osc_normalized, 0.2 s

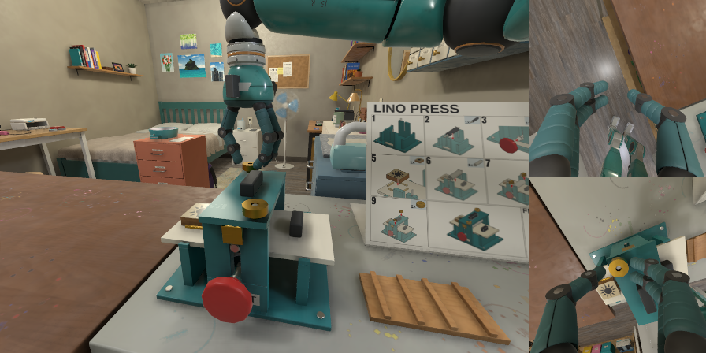R 541 -224 171, 0 -1 -100, -88 -48 0, 33, tips 0 -26 145, 12 25 147, -12 25 147. L 425 280 219, 38 17 -91, 41 -91 0, 27, tips 0 22 146, 12 -21 147, -12 -21 147. Base. Head -31 19. Camera 188 -47 268, 82 -48 -32, -51 -86 0

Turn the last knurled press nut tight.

[-0.002, 0.005, 0.001, 0.000, 0.000, 0.710, 0.46, 0.000, 0.000, 0.000, 0.000, 0.000, 0.000, 0.000, 0.000, 0.000, 0.000, 0.000, 0.000, 0.000, 0.000, 0.000, 0.58, 0.000, 0.000, 0.000, 0.000, 0.000, 0.000, 0.000, 0.000, 0.000, 0.000, 0.000, 0.000, 0.000, 0.000]
